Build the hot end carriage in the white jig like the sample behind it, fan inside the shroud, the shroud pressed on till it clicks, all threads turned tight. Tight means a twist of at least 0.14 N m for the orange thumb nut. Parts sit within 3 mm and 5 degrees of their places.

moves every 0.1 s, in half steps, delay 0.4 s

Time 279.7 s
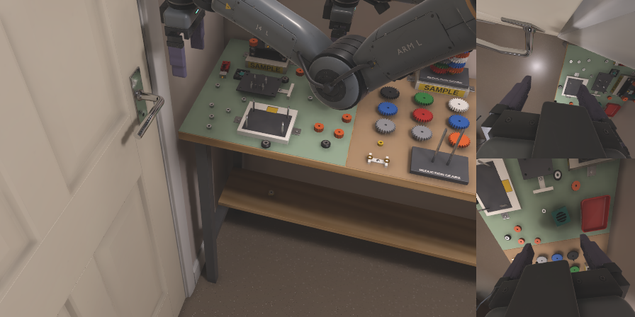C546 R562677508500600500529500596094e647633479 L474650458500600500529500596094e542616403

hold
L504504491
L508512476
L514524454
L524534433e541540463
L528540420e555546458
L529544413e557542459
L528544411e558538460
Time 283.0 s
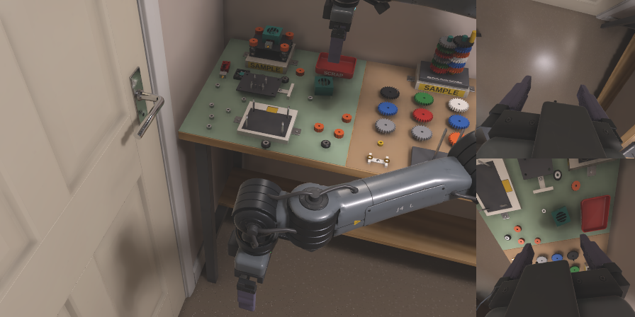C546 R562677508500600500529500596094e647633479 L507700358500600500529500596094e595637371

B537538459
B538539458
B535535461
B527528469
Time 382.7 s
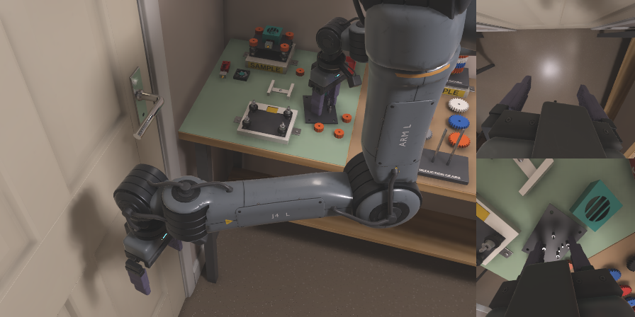C546 R556711493500600500573499569050e631630450 L463700365500600500547500588094e552637360

R467484488498452501500
R464490487498452501500
R459496486500452500500
R455498483500450500500
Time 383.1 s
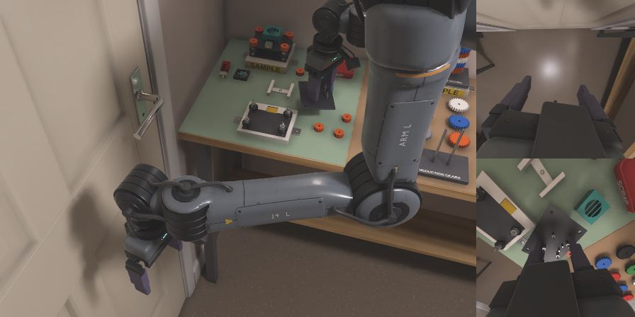C546 R551697491500600501565499576050e633630457 L463700365500600500547500588094e552637360

R451498485500450500500
R450500481500452500500
R447500480500452500500
R444500480500452500500
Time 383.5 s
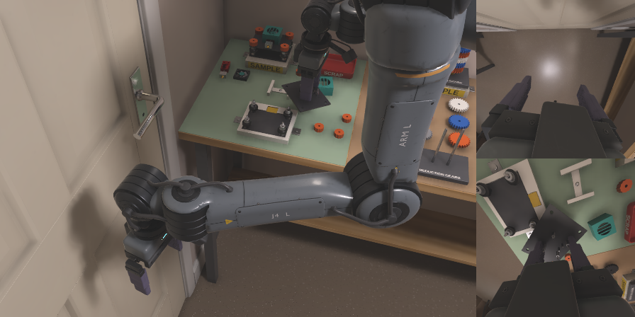C546 R542695488500600501532499595050e627633461 L463700365500600500547500588094e552637360

R441502479498452501500
R445502481498454501500
R458504484500458500500
R475506491500466500500
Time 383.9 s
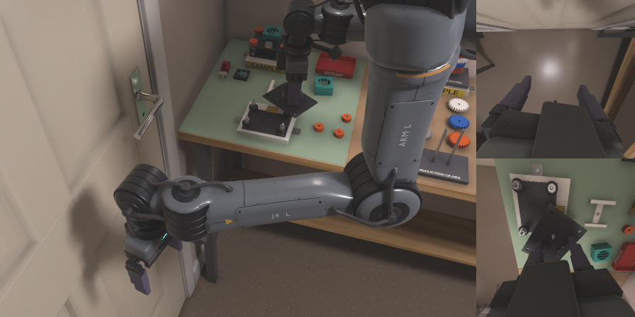C546 R531695484500600501495499600050e618636465 L463700365500600500547500588094e552637360

R487506498500476500500
R494506497500486500500
hold
hold
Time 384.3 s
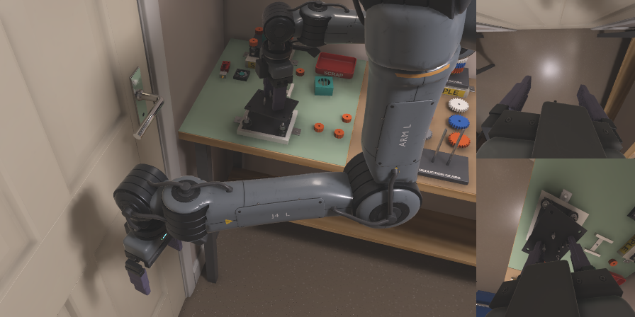C546 R520696480500600501462500592050e609637466 L463700365500600500547500588094e552637360

hold
R501504502
R501510502500498500500
R501514502
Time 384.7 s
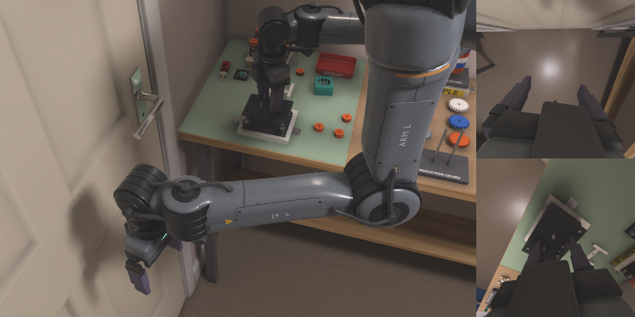C546 R519697479500600500453500588050e608637466 L463700365500600500547500588094e552637360

R500514500
R500512500
R500510500
R500508500
R500506500
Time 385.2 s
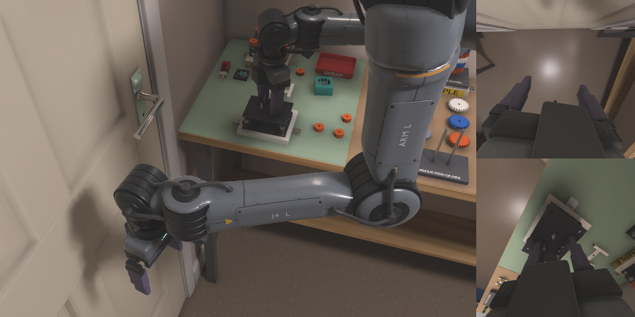C546 R519700480500600500453500588050e608637467 L463700365500600500547500588094e552637360

R500504500
hold
hold
R500500500500500500500
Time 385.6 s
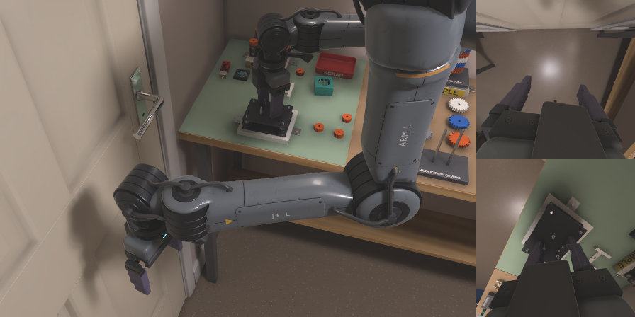C546 R519702480500600500453500588050e608637468 L463700365500600500547500588094e552637360

hold
hold
hold
R500500500500500500510
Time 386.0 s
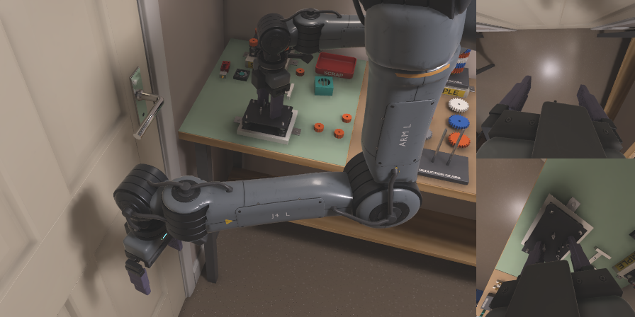C546 R519702480500600500453500588050e608637468 L463700365500600500547500588094e552637360

hold
hold
hold
hold
hold
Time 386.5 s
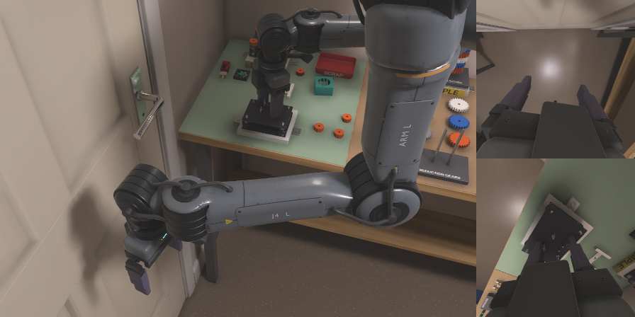C546 R519702480500600500453500588050e608637468 L463700365500600500547500588094e552637360

R500494500
R500478500
R506460499
R520438496
R542440494499502498478
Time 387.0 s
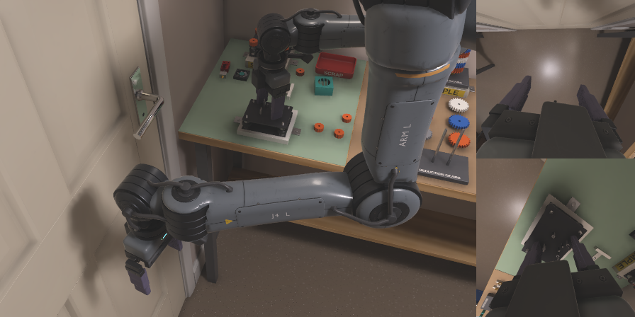C546 R519702480500600500453500588060e608637468 L463700365500600500547500588094e552637360

R569480489
R589520485500502500500
R596540486
R588544488
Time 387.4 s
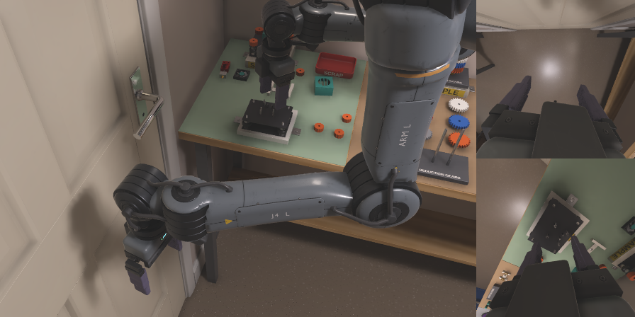C546 R524690479500600500453500588060e612636463 L463700365500600500547500588094e552637360

R571546490500502500500
R553542490
R531532495
R512522498
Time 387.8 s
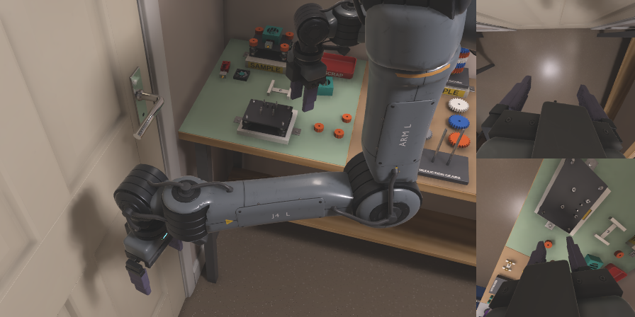C546 R543697476500600500454500589038e632631462 L463700365500600500547500588094e552637360

R503512501
R500502500
hold
hold
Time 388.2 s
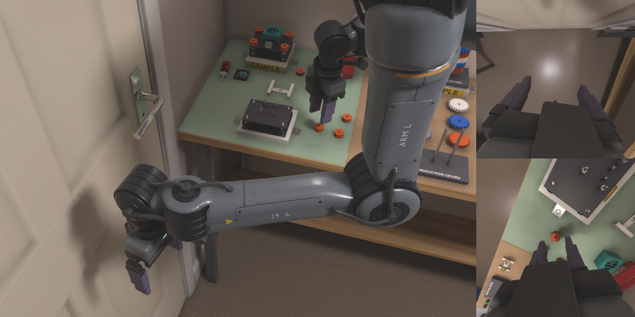C546 R551704475500600500455500589038e639629466 L463700365500600500547500588094e552637360

R500512500
R501526502
R503532501
R502532499
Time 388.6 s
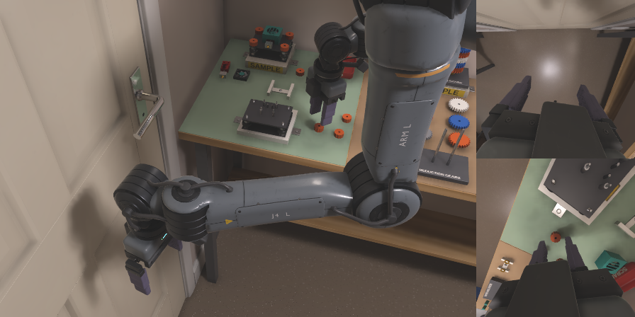C546 R551704475500600500455500589038e639629466 L463700365500600500547500588094e552637360

R500524500
R498516501500500500482
hold
hold
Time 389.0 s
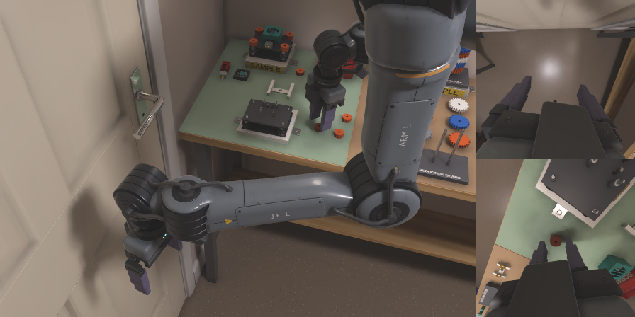C546 R552710475500600500455500589038e638629468 L463700365500600500547500588094e552637360

hold
hold
hold
R500498500
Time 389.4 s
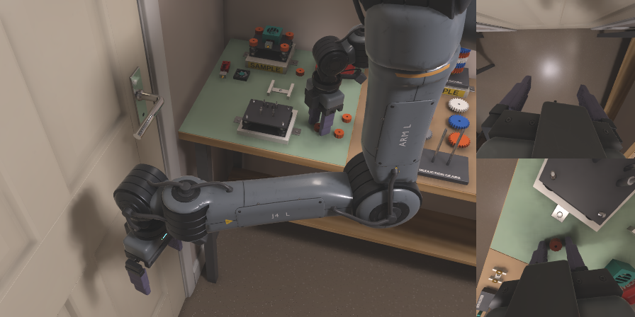C546 R551713475500600500455500589028e637629469 L463700365500600500547500588094e552637360

R500484500500500500495
R497466499500498500500
R484448499500490500500
R470440500500478500500
R462450497500454500500
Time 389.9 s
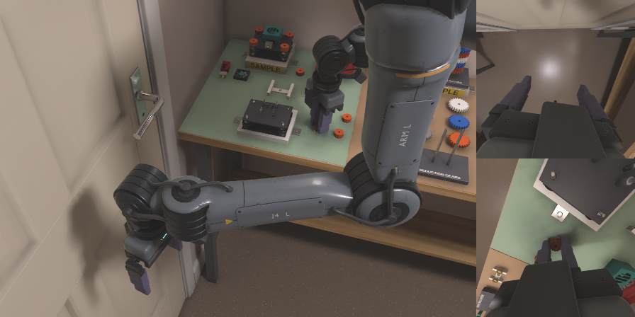C546 R551711475500600500455500589024e637629469 L463700365500600500547500588094e552637360

R459466499500430500500
R453478500500418500500
R447484498500418500500
R442488497500418500500
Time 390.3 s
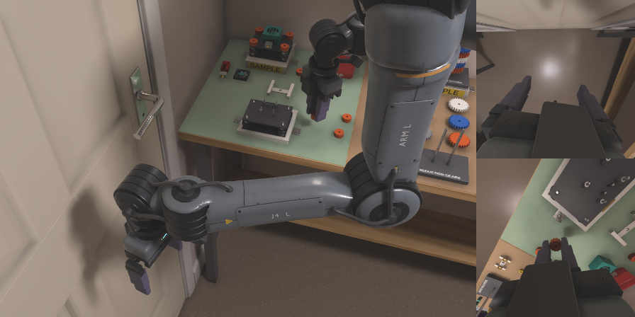C546 R547701474500600500443500582023e636630465 L463700365500600500547500588094e552637360

R442488497499418498500
R442488497500418500500
R442488497500418500500
R441488499500418500500
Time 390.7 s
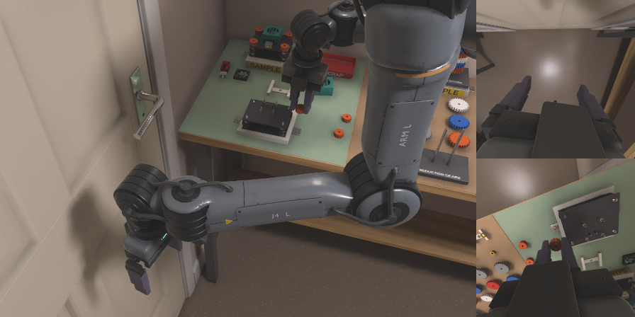C546 R535696474500600500404500527023e621635461 L463700365500600500547500588094e552637360

R437488497500418500500
R437490497500418500500
R438492499500420500500
R452498498500430500500
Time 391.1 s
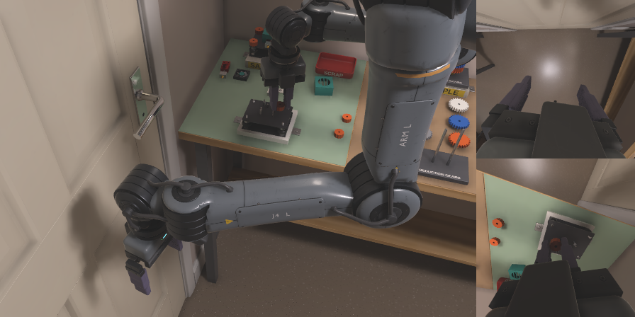C546 R522693474500600500406500465023e605637459 L463700365500600500547500588094e552637360

R470504498500444500500
R483510498500464500500
R491514500500484500500
R496510500
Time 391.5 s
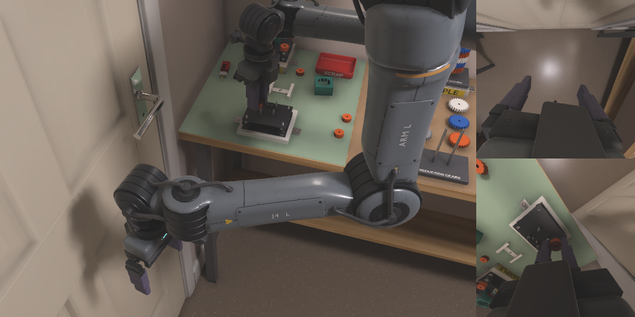C546 R510692473500600500438500422023e592636460 L463700365500600500547500588094e552637360

hold
hold
hold
R495512503
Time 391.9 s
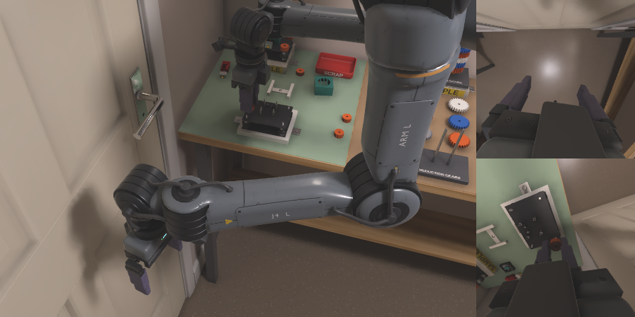C546 R506694473500600500457501410023e586636465 L463700365500600500547500588094e552637360

R490524503
R494524505
R498518501498500501500
R500512500
R500510500
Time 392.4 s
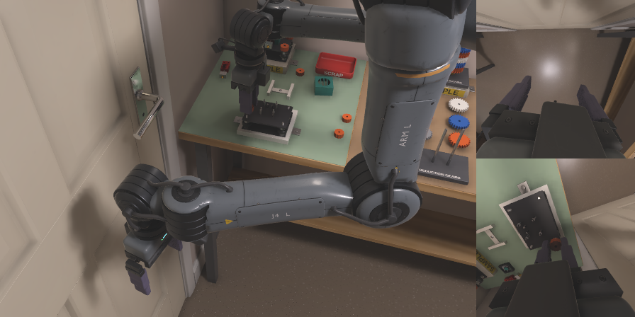C546 R505696473500600500457501410023e586636469 L463700364500600500547500588094e552637360

hold
R500504500500504500500
R500502500500530500500
R500502500500560500500
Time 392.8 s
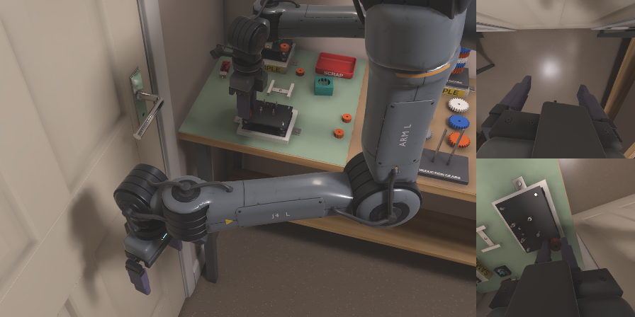C546 R505700473500600500457500410023e586636474 L463700365500600500547500588094e552637360

R502502499500588500500
R502502499500608500500
R502502499500616500500
R500502500500618500500
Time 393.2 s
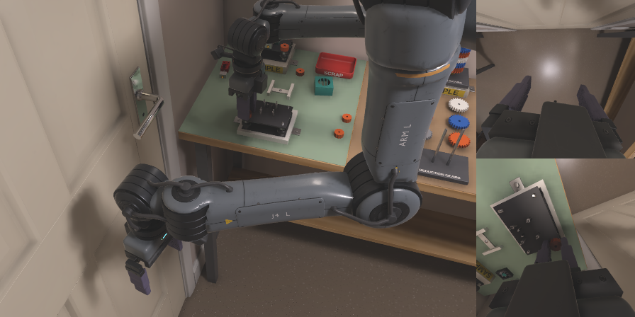C546 R505700474500600500443500418023e587636473 L463700365500600500547500588094e552637360

R500502500500620500500
R500502500500620500500
R500502500500618500500
R499502498498618501500
